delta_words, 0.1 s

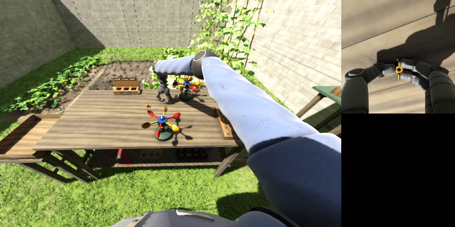R -64 686 866, 0 100 0, 93 0 -37, 7, tips 0 -17 157, 15 12 159, -15 13 159. Base. Camera 1508, 0 70 72, 100 0 0

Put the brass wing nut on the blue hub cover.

R left 1 up 10 near 1 close 7t500504498i500497499m500496499 B500500500
